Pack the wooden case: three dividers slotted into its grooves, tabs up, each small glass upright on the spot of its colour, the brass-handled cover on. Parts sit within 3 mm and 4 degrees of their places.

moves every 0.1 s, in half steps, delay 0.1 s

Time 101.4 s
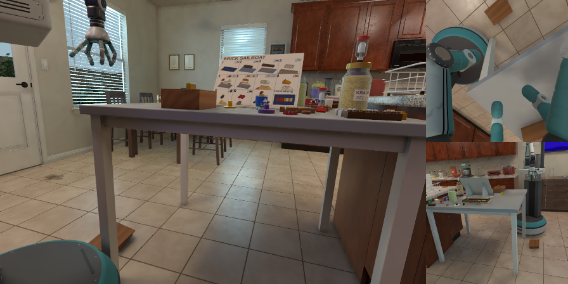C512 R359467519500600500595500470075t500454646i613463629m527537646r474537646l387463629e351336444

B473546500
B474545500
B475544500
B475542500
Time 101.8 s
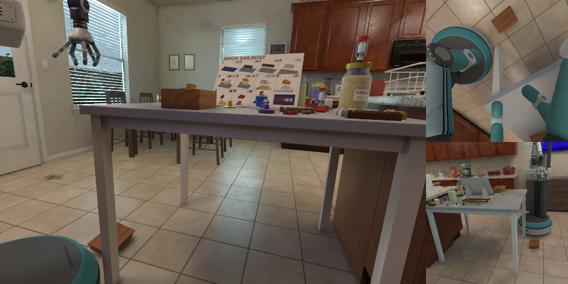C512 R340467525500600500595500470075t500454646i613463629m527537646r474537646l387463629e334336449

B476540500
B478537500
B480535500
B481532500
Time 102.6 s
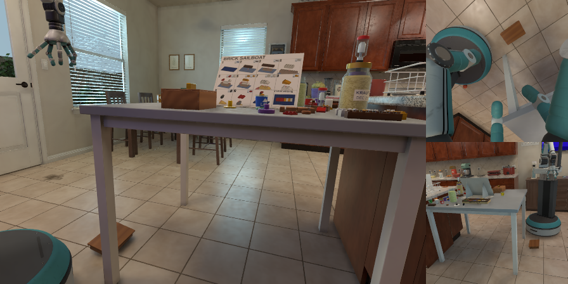C512 R306467535500600500595500470075t500454646i613463629m527537646r474537646l387463629e300336459

B491515500
B493511500
B496507500
B498503500
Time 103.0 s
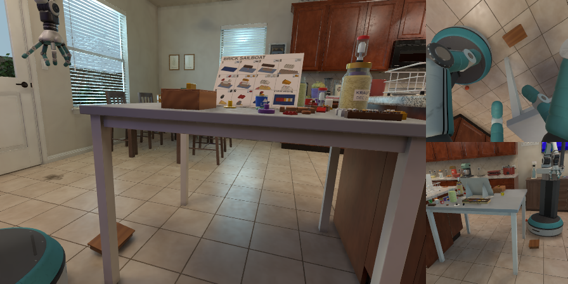C512 R298467537500600500595500470075t500454646i613463629m527537646r474537646l387463629e292336461

hold
hold
hold
hold
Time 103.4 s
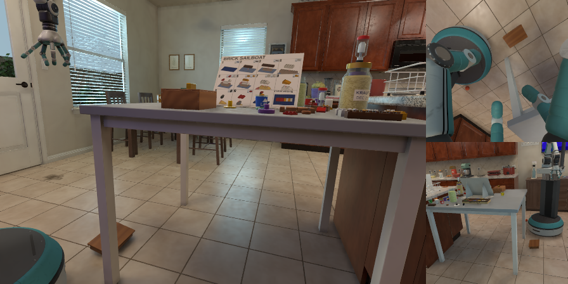C512 R297467537500600500595500470075t500454646i613463629m527537646r474537646l387463629e291336461

hold
R501504497
R501510497e500514500
R501518497e499522498
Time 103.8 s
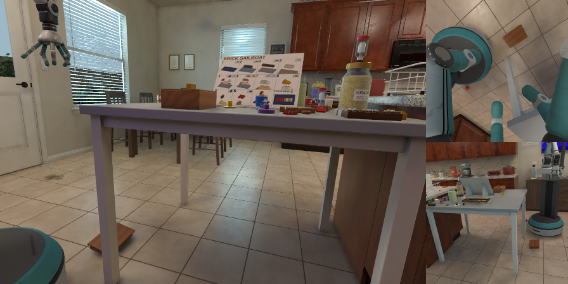C512 R297467538500600500595500470075t500454646i613463629m527537646r474537646l387463629e291337461

R499524496e499528498
R499530496e500534500
R501538497e500540500
R501542497e499544504
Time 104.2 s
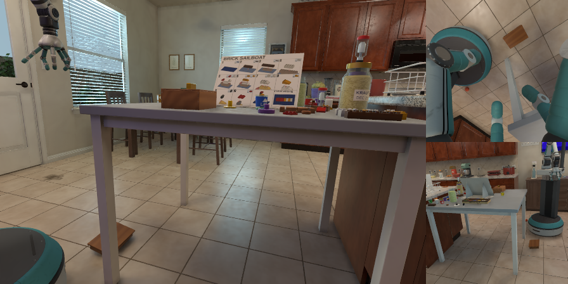C512 R297473537500600500595500470075t500454646i613463629m527537646r474537646l387463629e291342461

R499548498e500544506
R499550498e501544508
R501542497e499542504
R501536497e500540500
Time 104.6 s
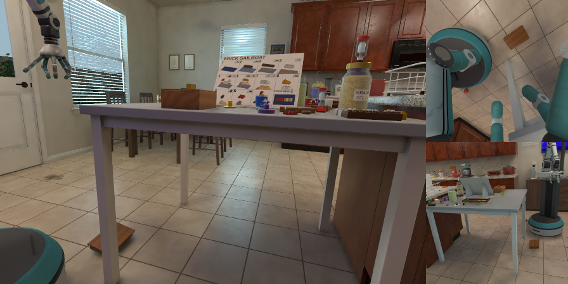C512 R297484538500600500595500470075t500454646i613463629m527537646r474537646l387463629e291352462

R501536496e500540500
R499538496e499540503
R499536498e499540503
R499536498e500540500
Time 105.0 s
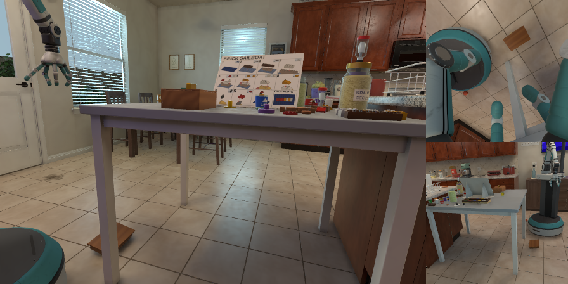C512 R297493537500600500595500470075t500454646i613463629m527537646r474537646l387463629e291363462

R501538497e500542500
R501538497e500542500
R501540497e501542502
R499538498e501542502
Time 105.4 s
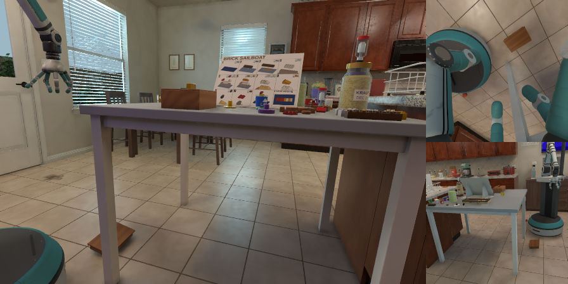C512 R297502537500600500595500470075t500454646i613463629m527537646r474537646l387463629e291372462

R499538498e500542500
R499540498e500542500
R501540497e500542500
R501542497e501542502
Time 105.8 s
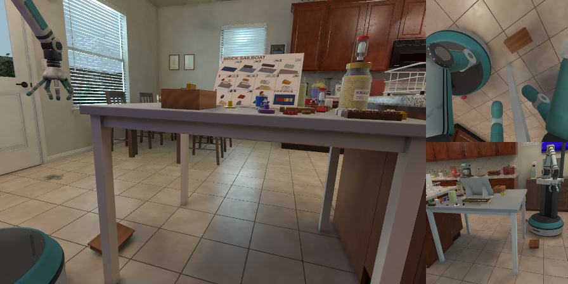C512 R297510538500600500595500470075t500454646i613463629m527537646r474537646l387463629e291378462

R499540498e501542502
R499538498e500540500
R499534498e499540498
R501538497e500542500
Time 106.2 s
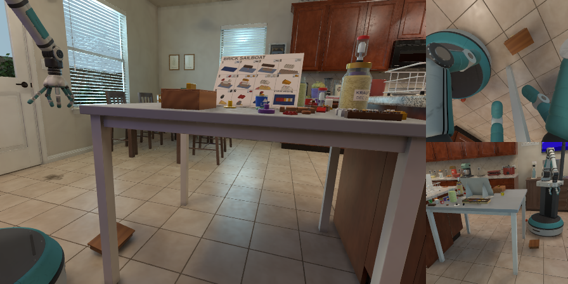C512 R297519538500600500595500470075t500454646i613463629m527537646r474537646l387463629e291388462

R501542497e501542502
R499540498e501542502
R499538498e500542500
R499538498e500542500
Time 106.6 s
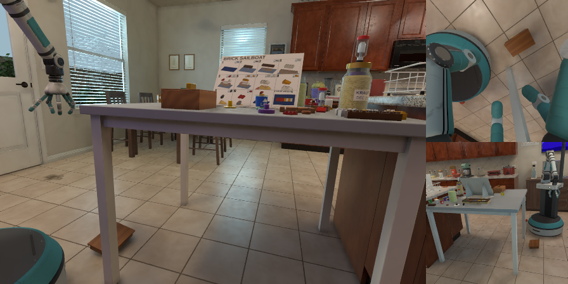C512 R297528537500600500595500470075t500454646i613463629m527537646r474537646l387463629e291397462

R501538497e500542500
R501540497e501542502
R501540497e500542500
R499542498e501542502
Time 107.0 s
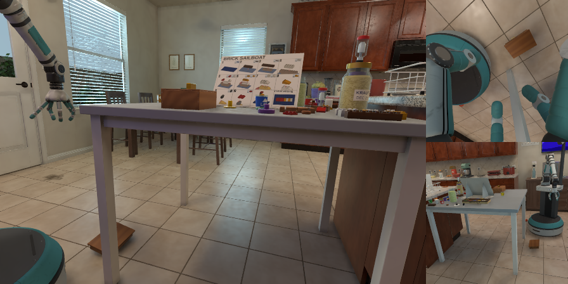C512 R297538537500600500595500470075t500454646i613463629m527537646r474537646l387463629e291408462

R499538498e500542500
R499540498e500542500
R499542498e501542502
R499540498e501542502
